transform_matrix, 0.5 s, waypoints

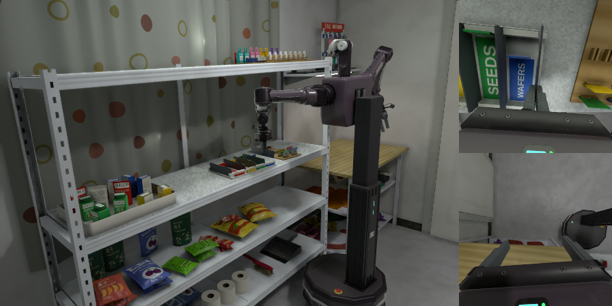R 72 -590 127, -28 -10 -95, -20 98 -4, 110. L 434 281 77, 0 0 -100, -1 -100 0, 3. Base. Camera -1055 1798 633, 74 -62 -26, -65 -76 -5
right matrix: -0.937 -0.201 -0.285 0.072 -0.181 0.979 -0.095 -0.590 0.298 -0.038 -0.954 0.127; gripper: 0.110
left matrix: 1.000 -0.006 0.005 0.434 -0.006 -1.000 -0.002 0.281 0.005 0.002 -1.000 0.077; gripper: 0.003
base: 0.000 0.000 0.000

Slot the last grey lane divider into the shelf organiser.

right matrix: -0.937 -0.201 -0.285 0.072 -0.181 0.979 -0.094 -0.590 0.298 -0.037 -0.954 0.126
left matrix: 1.000 -0.015 0.003 0.435 -0.015 -1.000 -0.001 0.281 0.003 0.001 -1.000 0.063; gripper: 0.000
